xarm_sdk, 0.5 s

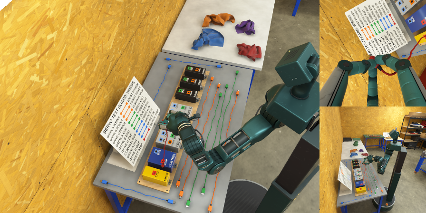R 386 363 490, 76 1 -65, -48 68 -55, 2, tips 0 -1 146, 12 7 152, -12 7 152. Base. Camera -207 841 1556, 49 -38 -78, -66 -75 -5
arm.set_servo_cartesian([385.7, 362.6, 490.3, -139.6, 31.1, -120.8])
arm.set_gripper_position(11)
arm.move_thumb(0.0, -0.8, 146.1)
arm.move_index(11.6, 6.7, 152.1)
arm.move_middle(-11.8, 6.8, 152.0)
base.move(0.0, 0.0, 0.0)

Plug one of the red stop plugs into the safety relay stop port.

arm.set_servo_cartesian([385.6, 362.6, 490.4, -139.6, 31.1, -120.8])
arm.set_gripper_position(32)
arm.move_thumb(0.0, 5.0, 142.3)
arm.move_index(-12.4, -7.3, 135.1)
arm.move_middle(12.2, -7.2, 135.6)
base.move(-0.1, 0.0, 0.0)
